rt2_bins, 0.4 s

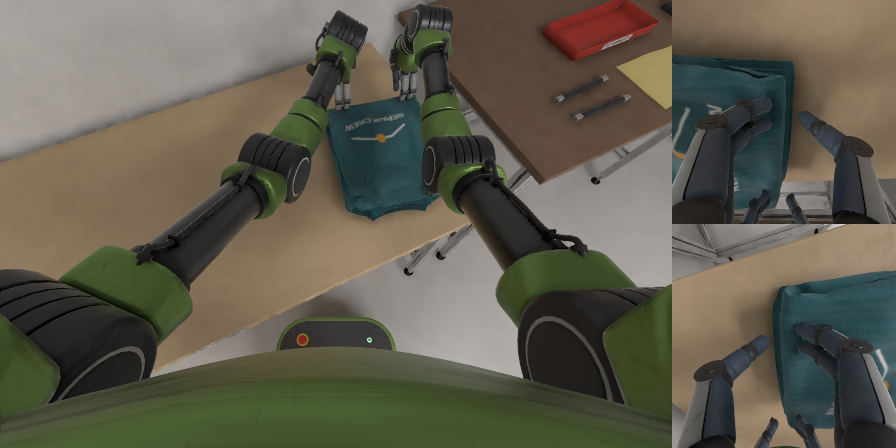R 803 -186 95, -5 -2 -100, -96 -27 6, 30, tips 0 -25 145, 12 22 147, -12 23 147. L 766 -10 95, -6 -1 -100, 98 18 -6, 29, tips 0 25 145, 12 -22 147, -12 -22 146. Base. Head 0 66. Camera 96 -1 739, 40 0 -92, 0 -100 0

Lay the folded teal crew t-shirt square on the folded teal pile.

0 123 126 152 131 120 128 195 128 128 128 128 129 128 128 128 128 122 129 152 130 120 128 194 128 128 128 128 127 128 128 127 128 128 128 128 128 128
